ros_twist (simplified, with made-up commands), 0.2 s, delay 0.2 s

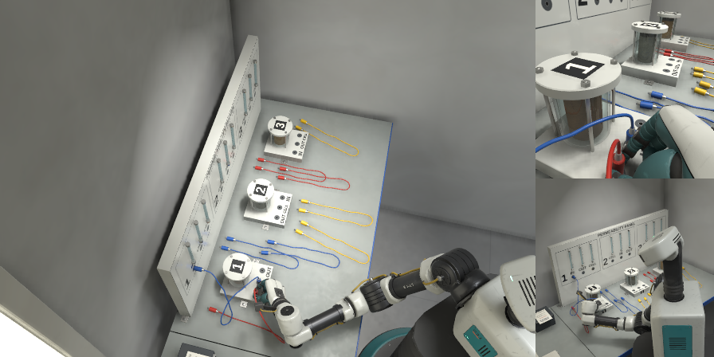R 458 -531 47, 39 -42 -82, -62 -78 10, 2, tips 20 35 124, 16 61 127, 7 45 62, -10 43 56, -22 42 50. Base. Camera 721 25 1762, -26 -46 -85, -86 51 -1

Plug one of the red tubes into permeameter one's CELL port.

twist: {linear: {x: 0.000, y: -0.001, z: 0.055}, angular: {x: 0.38, y: 0.26, z: -0.03}}
gripper: {position: 0.020}
thumb: {thumb_x: -0.012, thumb_y: -0.026, thumb_z: 0.000}
index: {index_x: -0.002, index_y: 0.013, index_z: -0.003}
middle: {middle_x: 0.000, middle_y: -0.005, middle_z: 0.028}
ring: {ring_x: 0.000, ring_y: -0.008, ring_z: 0.026}
little: {little_x: 0.000, little_y: -0.006, little_z: 0.022}
cmd_vel: {linear: {x: 0.000, y: 0.000}, angular: {z: 0.00}}
